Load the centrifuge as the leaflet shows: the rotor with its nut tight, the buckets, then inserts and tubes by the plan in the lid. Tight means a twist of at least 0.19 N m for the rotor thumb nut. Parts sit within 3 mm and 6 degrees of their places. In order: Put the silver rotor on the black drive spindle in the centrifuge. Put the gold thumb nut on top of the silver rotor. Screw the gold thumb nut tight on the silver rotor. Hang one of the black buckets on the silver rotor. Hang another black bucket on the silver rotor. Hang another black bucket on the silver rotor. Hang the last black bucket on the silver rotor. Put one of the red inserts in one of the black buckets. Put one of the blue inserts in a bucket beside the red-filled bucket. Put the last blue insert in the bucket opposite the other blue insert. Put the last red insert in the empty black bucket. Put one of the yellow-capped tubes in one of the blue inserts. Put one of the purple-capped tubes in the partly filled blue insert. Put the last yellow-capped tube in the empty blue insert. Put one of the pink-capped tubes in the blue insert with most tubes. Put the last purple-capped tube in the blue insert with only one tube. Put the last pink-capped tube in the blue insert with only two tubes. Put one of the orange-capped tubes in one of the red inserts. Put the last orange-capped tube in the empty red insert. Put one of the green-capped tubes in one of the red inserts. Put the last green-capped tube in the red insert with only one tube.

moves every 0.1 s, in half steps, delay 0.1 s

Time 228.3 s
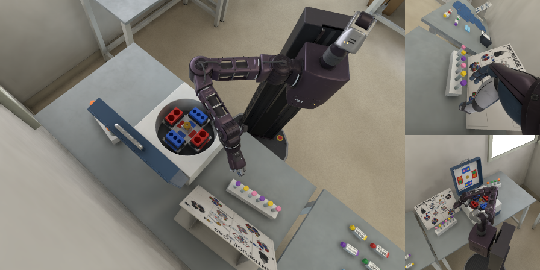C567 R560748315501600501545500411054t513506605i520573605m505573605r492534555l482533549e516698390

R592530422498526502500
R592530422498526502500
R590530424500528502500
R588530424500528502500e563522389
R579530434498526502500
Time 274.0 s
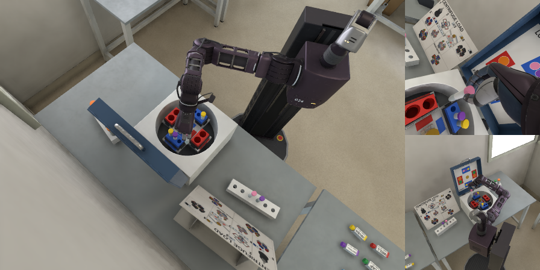C567 R501719343501600501483501402014t512525604i521552605m505552605r491536547l482536543e518700425

R471510519e505496518
R484510509e503494512
R494506504
hold
hold
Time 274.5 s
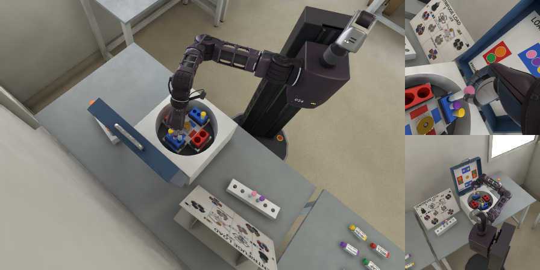C567 R496721346501600501482501402014t512525604i521552605m505552605r491536547l482536543e519699428

hold
hold
hold
R504500496
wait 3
R500500500500500502500
R500502500
R500508500500500502500
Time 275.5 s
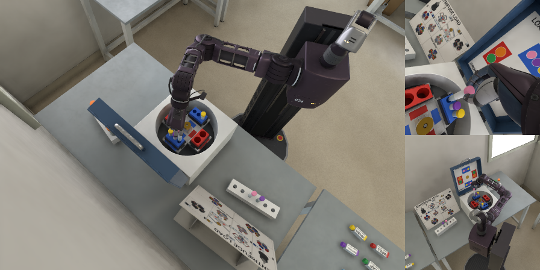C567 R496721346500600501482501402014t512525604i521552605m505552605r491536547l482536543e519699428

R502512498t502512497i498495499
R502514498
R502516498
R502522500
R502530500t500509498i499496499m500495498
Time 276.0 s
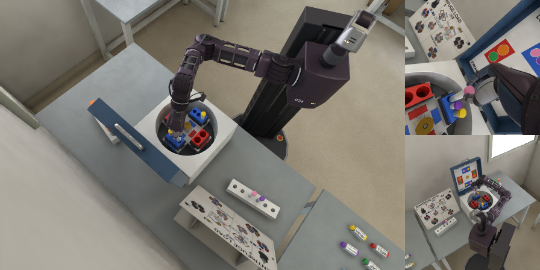C567 R496725346499600501482501402015t513525605i520552605m505552605r491536547l482536543e520699429

R502548498t499509498
R502562498
R500564498r500500501
R500556498
R500538498
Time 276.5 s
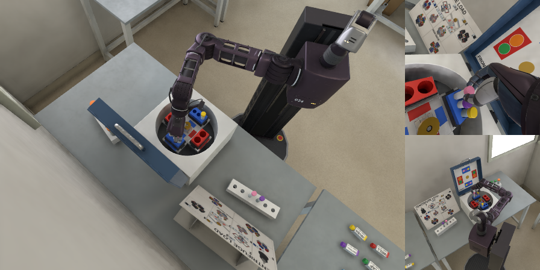C567 R496739345500600501482501402015t513524605i519552606m505552605r491536547l482536543e520700431

R502524498
R502512498
R502506498
hold
hold
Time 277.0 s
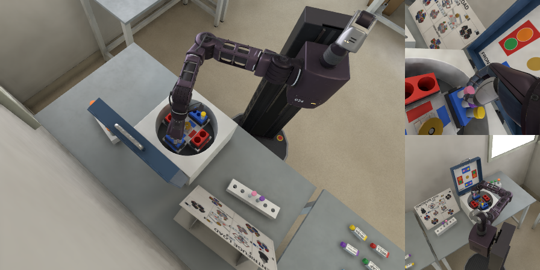C567 R496742345499600501482501402015t513524605i519552606m505552605r491536548l482536543e520700431

Rt500507498i500497499m500496498
Rt500502500i500499500m500499500
R502498500t500499500i500501500m500501500
R502496500t500497500i500504500m500503500e502510502
R502492498t500495500i499505500m500505500e500510498
R502486498t500488499i500513499m500514499r500500502l500498502e500502500
R506482496t500491500i500510500m500511500r500498505l501497503e500500500
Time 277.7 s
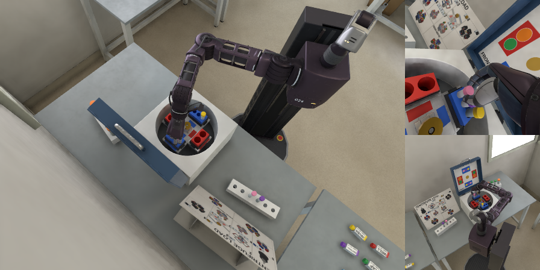C567 R496741345499600501482501402024t513520605i519557606m505556606r491536548l482535543e520701431

R514480495r500499503l500499503e498498496
R529484485t500499500r500498503l500500502
R545494476500502500500r500499503l500500502
R566504465
R582510456
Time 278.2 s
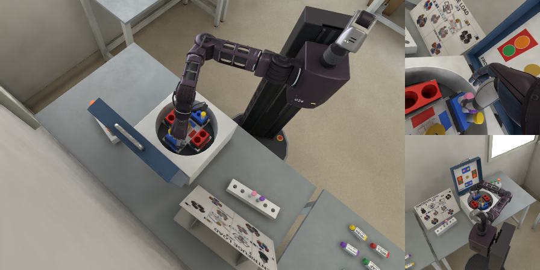C567 R502738342499600501482500402040t512513605i519565606m505566605r491534553l482533547e520700429

R595514448r500500502l501500501
R601518443l501500501
R603522441l500500501
R603524441l500500501
R601524439l500500502
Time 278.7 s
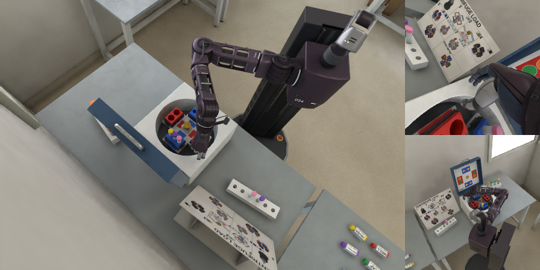C567 R525743329499600501481501402040t512513605i519565606m505566605r491534555l482533548e516696416

R599526439
R599526437e499486398
R599528437
R599526435e516490383
R597528437e521494385
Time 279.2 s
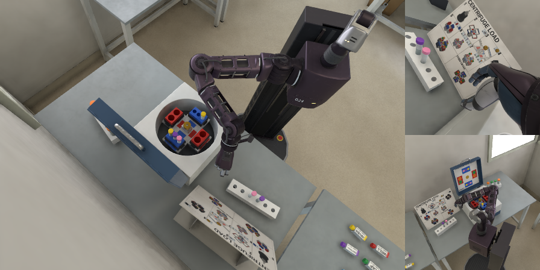C567 R549749314499600501481501402040t512513605i519565606m505566605r491534556l482533550e516694389

R597526437498500500500e532498383
R599528437e542508384
R597526441e547512392
R593526442e555510398
R585524448
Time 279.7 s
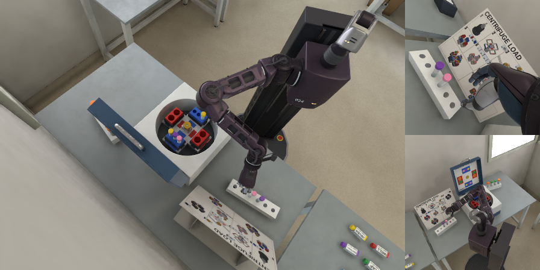C567 R572756299499600501481501402040t512513605i519565606m505566605r491534556l482533550e527695362

R576522456
R562520465
R547518474
R531516483
R516512491
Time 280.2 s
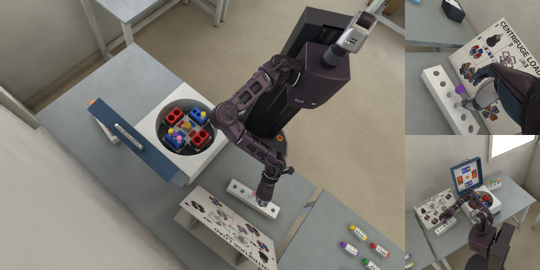C567 R587761289499600501481501402040t512513605i519565606m505566605r491534556l482533550e538699348

R508506498
hold
hold
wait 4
R500500504
hold
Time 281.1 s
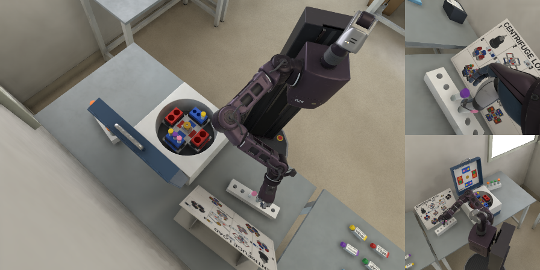C567 R588763289500600500481500402040t512513605i519565606m505566605r491534556l482533550e538699348

hold
hold
R504512500500500498500t500506500i500495500m500495500
R504526498
R502528498i500495500m500495500
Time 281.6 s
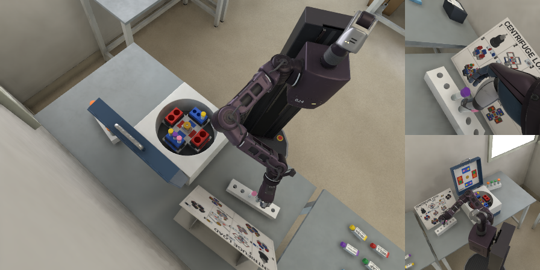C567 R588765289500600500481500402033t512516605i519562606m505562606r491534556l482533550e538701348

R502520500t500505500i500494500m500494500
Rt500505500i501494500m500495500
Rt500505500i500494500m500494500
Rt500505500i500494500m500494500
Rt500505500i500494500m500494500
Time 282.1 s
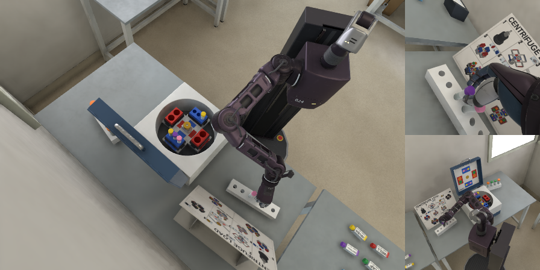C567 R588768289501600500481500402018t513523605i520553606m505554606r491534556l482533550e539703348

Rt500501500i500494500m500496500
Rt500504499i500498499m500498499
Rt501509497i499497498m500497498r500500499l500500499
Rt501515496i499496498m500495497r500500497l501500498
R502496502t501511497i499496499m500496498
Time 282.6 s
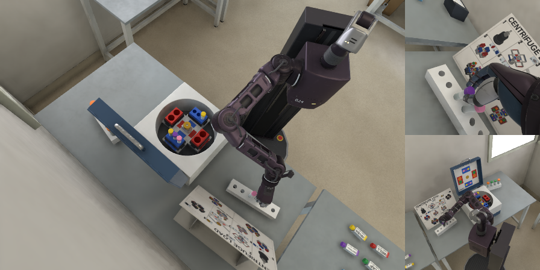C567 R588768289501600500481500402015t513524605i520551605m505553606r491534555l482533549e539703348

R502490502t500509498m500495498l501500498
R502478500r500500498l500500498
R502468500r500500498e496478502
R502458502r500500498l500500498e496472502
R502452502e494468504
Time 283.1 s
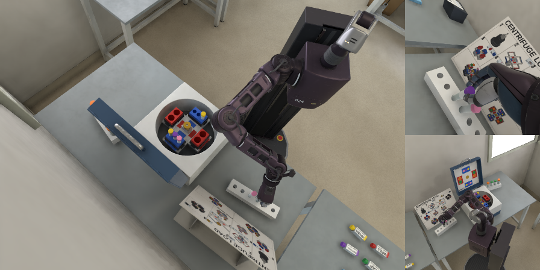C567 R588762289501600500481500402015t512524605i520551606m505553606r492533551l482533546e538699348

R502450502r500500498l501501498e494470504
R502454500
R502466502
R502476500r500501499l500501499
R502486500
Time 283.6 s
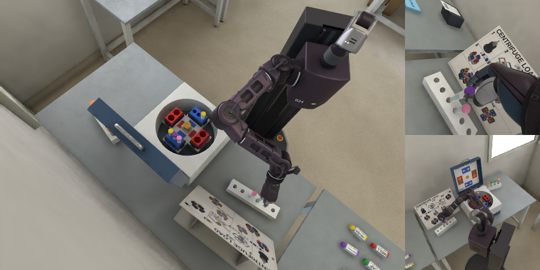C567 R588753289501600500481500402015t512524605i520551606m505553606r492534549l482534544e537694349

hold
hold
Rt501509497r500501499l500500499
hold
R504494502
R504486502
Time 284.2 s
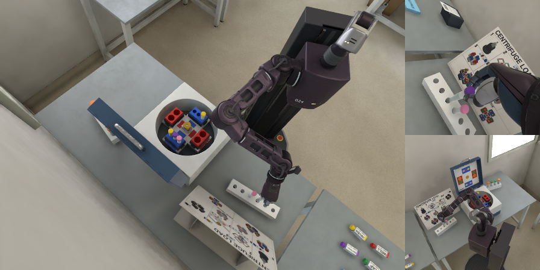C567 R588752288501600500481500402015t513524604i520551606m505553606r492535548l482535543e537693349

R504470504500498500500
R506452506e494468508
R503434516500496500500e493444514
R501422528500496500500e489432524
R486418543500496500500e478428543
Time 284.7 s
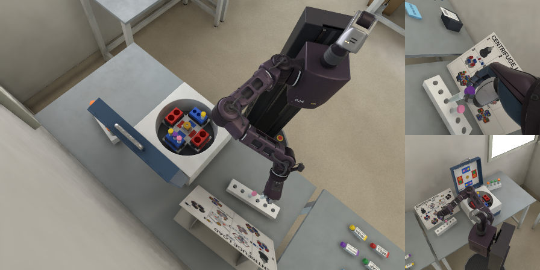C567 R589742290501600500483500401015t513524604i520551606m505553606r492535548l482535543e536684351

R467422559500496500500t501510498i499495498r500501499e465438564
R447434570t502511498i499494498m500494498
R430446577502498500500t502512497m500493497
R420456578
R414464578
